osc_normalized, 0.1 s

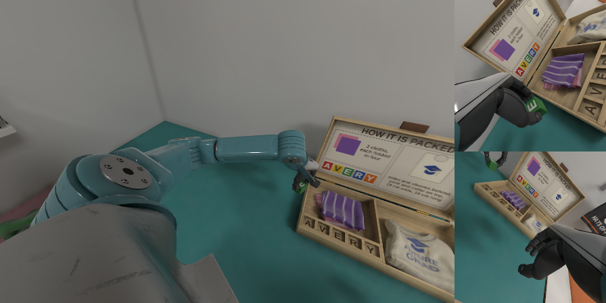R 447 -155 898, 0 0 -100, 91 42 0, 31, tips 15 24 124, 21 70 125, 4 70 126. L 545 253 891, 0 0 -100, -100 -5 0, 28, tips 15 -26 124, 21 -68 125, 4 -69 125. Base. Head 57 39. Camera 129 72 1338, 43 65 -63, 83 -55 0

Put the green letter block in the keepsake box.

[0.000, 0.000, 0.000, 0.000, 0.000, 0.000, 0.36, 0.000, 0.000, 0.000, 0.000, 0.000, 0.000, 0.000, 0.000, 0.000, -0.005, -0.053, -0.004, -0.002, -0.002, -0.091, 0.74, 0.000, 0.000, 0.000, 0.000, 0.000, 0.000, 0.000, 0.000, 0.000, 0.000, 0.000, 0.000, 0.000, 0.000]
